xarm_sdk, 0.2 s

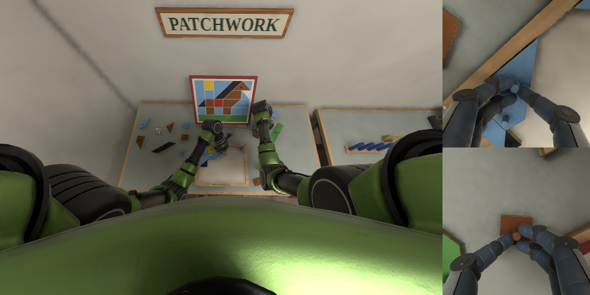R 510 -254 827, 5 11 -99, 41 90 12, 3, tips 0 -12 145, 12 11 147, -12 6 146. L 395 -3 837, 9 7 -99, -74 -66 -11, 1, tips 0 10 145, 12 -12 147, -12 -5 145. Base. Head -2 69. Camera 89 -2 1674, 36 -1 -93, -4 -100 0
right.set_servo_cartesian([510.0, -253.5, 826.8, 173.2, 0.0, 155.4])
right.set_gripper_position(22)
right.move_thumb(0.0, -11.6, 145.1)
right.move_index(11.5, 11.3, 147.1)
right.move_middle(-11.5, 6.2, 146.2)
left.set_servo_cartesian([395.3, -3.0, 836.5, -173.6, -0.3, -48.4])
left.set_gripper_position(9)
left.move_thumb(0.0, 9.7, 145.3)
left.move_index(11.5, -12.1, 146.9)
left.move_middle(-11.5, -5.3, 145.1)
base.move(0.0, 0.0, 0.0)
head.move(-2.1, 68.7)

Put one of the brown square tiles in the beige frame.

right.set_servo_cartesian([510.0, -253.0, 830.6, 173.1, 0.0, 155.5])
right.set_gripper_position(0)
right.move_thumb(0.0, -6.7, 143.4)
right.move_index(11.5, 3.8, 145.2)
right.move_middle(-11.5, 5.0, 144.9)
left.set_servo_cartesian([395.1, -3.3, 836.3, -173.6, -0.3, -48.4])
left.set_gripper_position(0)
left.move_thumb(0.0, 6.3, 144.0)
left.move_index(11.5, -7.3, 145.1)
left.move_middle(-11.5, -5.2, 145.7)
base.move(0.1, 0.0, 0.0)
